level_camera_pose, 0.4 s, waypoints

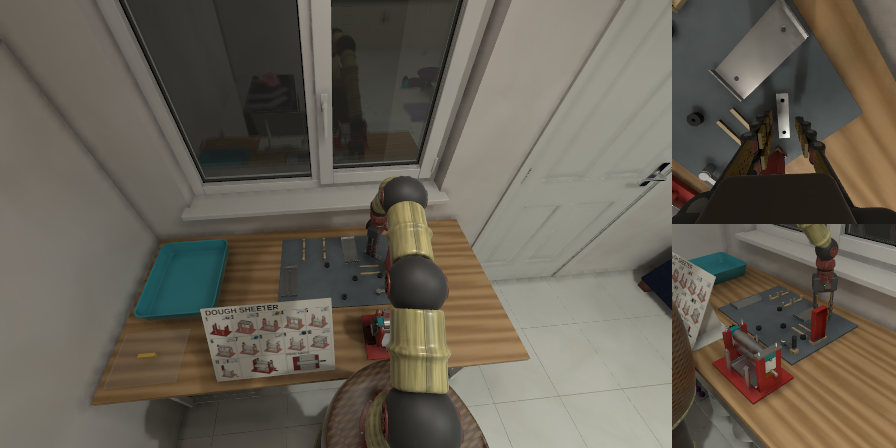R 179 1026 771, 0 100 1, 54 -1 84, 36. Base. Camera 1090, 0 74 67, 100 0 0
R545756443500600501554499584036 B500500500

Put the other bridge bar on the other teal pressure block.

R545764442499600501554499584036
